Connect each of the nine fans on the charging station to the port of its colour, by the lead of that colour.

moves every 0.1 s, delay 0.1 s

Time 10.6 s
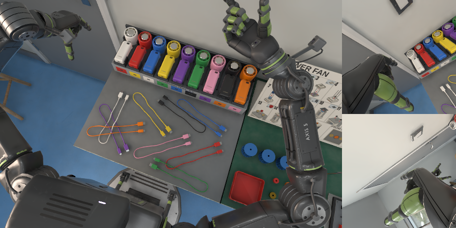C572 R541587343464413534446549568072t515488623i515606624m506544575r490540566l479539560e582646239 L429650359500600500465500406072t515512623i515394624m506456574r490460566l479461560e361643312

R542505523477506543500e501501497
R525503524478506538500
R505499523480506531500
R490498520481507524500
R482500516481506519500e487484519
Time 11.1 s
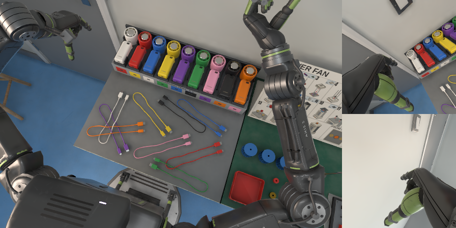C572 R555589357525431568427532560072t515488623i515606624m506544575r490540566l479539560e580643243 L429650359500600500465500406072t515512623i515394624m506456574r490460566l479461560e361643312

R477504512481505516500
R476510508480505515500
R478517503478506515500e487487515
R488530497475507515500e491492510
R507547490471508518500e498495500
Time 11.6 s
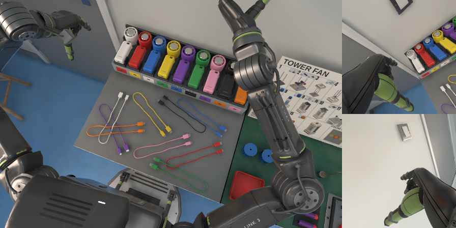C572 R545600362548475584423534554072t515488623i515606624m506544575r490540566l479539560e573635251 L429650359500600500465500406072t515512623i515394624m506456574r490460566l479461560e361643312

R529562481469510522500e507501488
R544571472469511524500e514506478
R548572465470511524500e517511472
R544568460472511525500e516512472
R534562457475510524500e514513472
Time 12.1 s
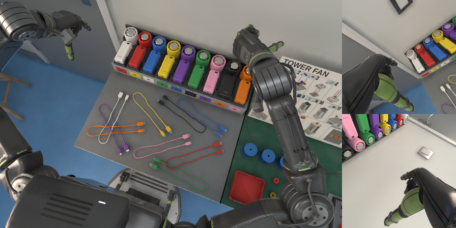C572 R566641346559545567420529552072t515488623i515606624m506544575r490540566l479539560e580639238 L429650359500600500465500406072t515512623i515394624m506456574r490460566l479461560e361643312

R526555454477509523500e512512473
R519549453478509523500e510512474
R512542454480508522500e508511476
R507536456481506521500e506510478
R504530459483505519500e505510480
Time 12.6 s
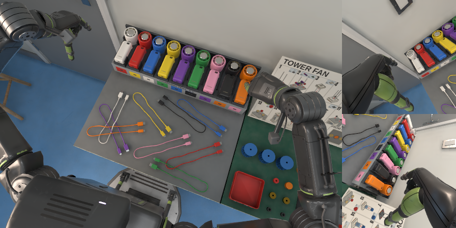C572 R575669319538587532418516555072t515488623i515606624m506544575r490540566l479539560e586646223 L429650359500600500465500406072t515512623i515394624m506456574r490460566l479461560e361644312

R501524462486505518500e504509481
R499520466487504516500
R498515470489503514500
R497512474491502513500
R496509477492502511500
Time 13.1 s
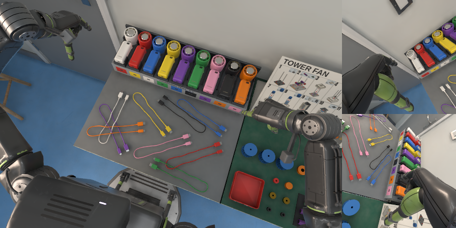C572 R574680300512599509419505558072t515488623i515606624m506544575r490540566l479539560e588652213 L429650359500600500465500406072t515512623i515394624m506456574r490460566l479461560e361644312

R497506481494502509500e501503491
R497503486495501507500e500500493
R497502490497500505500
R498501494498500503500
hold
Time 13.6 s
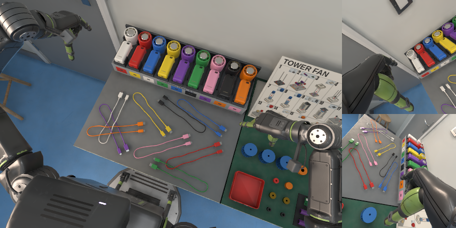C572 R572683293500600500419500559072t515488623i515606624m506544575r490540566l479539560e588653210 L429650359500600500465500406072t515512623i515394624m506456574r490460566l479461560e361643312

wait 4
R499498499
hold
hold
hold
L498505497501505503500t500495502i500505502
L496513495502512506500t500479504i500520504m500500498r500500497l500500498
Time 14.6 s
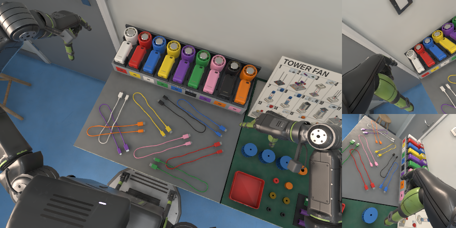C572 R572683293500600500419500559072t515488623i515606624m506544575r490540566l479539560e588653210 L429650359499600500464500407071t515512623i515395624m506456574r490460566l479461560e361644312

L495521493503517509500t500491501i500509501m500500501r499500500l500500499
L494525491504521510500m500500501r500500501
L494529492505523511500t500503498i500498498m500500501l500500501
L494531493506524511500t500499499i500502499
R499499499 L496532495507524511500t500496501i500505501
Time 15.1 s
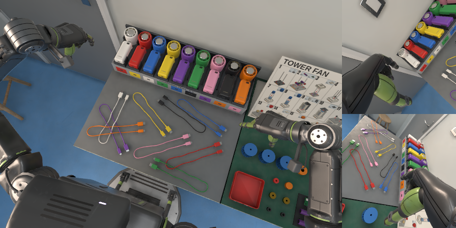C572 R572682293500600500419500559072t515488623i515606624m506544575r490540566l479539560e588653210 L426664356482598511433496426054t515501624i515407625m506456574r490460566l479461559e354651309

L497533496508523510500t500480500i500520500m500500497r500500497l500499498
L498535497509523509500t500498500i499500500m500500499r500500499l501500500
L499536497509523508500i500495499m500500501l500500501
L501538497510524508500r500500501
L503539498511524507500m500500501
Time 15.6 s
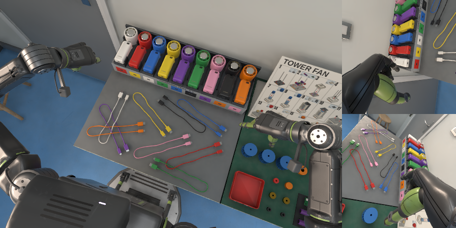C572 R572683293500600500419500559072t515488623i515606624m506544575r490540566l479539560e588653210 L425681355475591534410492457044t515494625i515412626m506456573r490460565l479461559e348658304

L506540498512523505500i500499500e488509485
L508542497512523504500
L509543495512524503500
L510544494512524502500
L511543494513523501500
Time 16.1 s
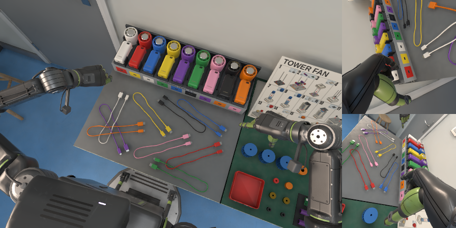C572 R572683293500600500419500559072t515488623i515606624m506544575r490540566l479539560e588653210 L430706355491577564401486503050t515497624i515409625m506456574r490460566l478461560e341666296

L512540493512521500500
L510532493509516500500
L507522496506511500500
L503511498503506500500
L501503499
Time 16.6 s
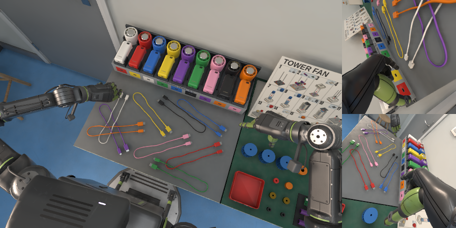C572 R572683293500600500419500559072t515488623i515606624m506544575r490540566l479539560e588653210 L436723352512564575406483530050t515497624i515409625m506456574r490460566l478461560e341670295

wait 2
L499499499
hold
L500504499500501500500
L501513499500502500500
L502519498500502500500
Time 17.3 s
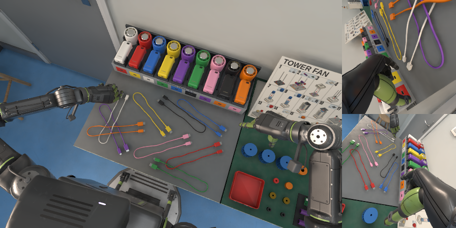C572 R572682293500600500419500559072t515488623i515606624m506544575r490540566l479539560e588653210 L436725352514564575407483532050t515497624i515409625m506456574r490460566l478461560e342671296

L501519498500502500500
L497514500
L490507503
L484502505
L483501505
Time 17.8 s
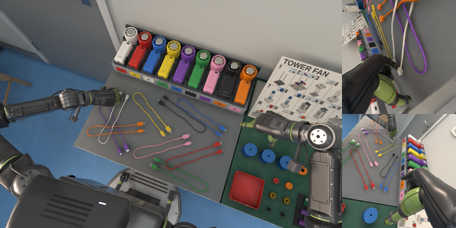C572 R572683293500600500419500559072t515488623i515606624m506544575r490540566l479539560e588653210 L434733353515564575407483534050t515497624i515408625m506456574r490460566l478461560e341671295

L487496504t501495497i501509491
L493488502t501489489i502514483
L500484500500500499500t500488483i501511484
L505485499499500497500t500491485i501509491
L508491499499500495500t500491492i501510498
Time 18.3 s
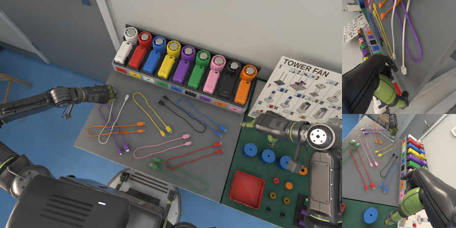C572 R572682293500600500419500559072t515488623i515606624m506544575r490540566l479539560e588653210 L430728354516564575407484534030t517485611i516423609m506456574r490460566l478461560e339669292

L510499498498500494500t501491498i501505500
L511503498497500493500t500496499i500505500
L511504498497500493500t500499500i500503500
L508503498498500494500
L504501499t500497500i500501500
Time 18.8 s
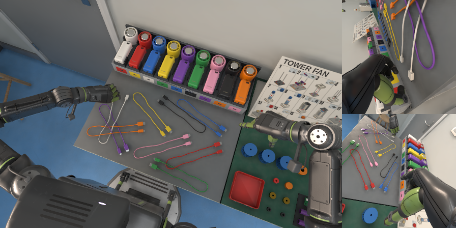C572 R572683293500600500419500559072t515488623i515606624m506544575r490540566l479539560e588653210 L436729353524565572406497534018t517477607i517432608m506456574r490460566l478461560e341671294

Lt500499499i500502499l501500499
Lt500493498i501507497m500500498r500500498l501500498
Lt500498499i500502499m500500499r499500500l500500499
Lt501494498i501505498m500500498r500500498l500500498
Lt500502501i499496502m500500501r500500501l500500501
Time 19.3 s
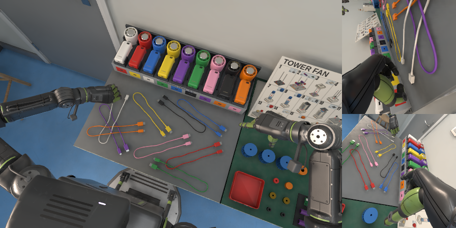C572 R572683293500600500419500559072t515488623i515606624m506544575r490540566l479539560e588653210 L437729353525565572406498534011t517472605i518436606m506457573r490460565l479461559e341671294

L499499499
Lt500503502r500500502
hold
L500499499
hold
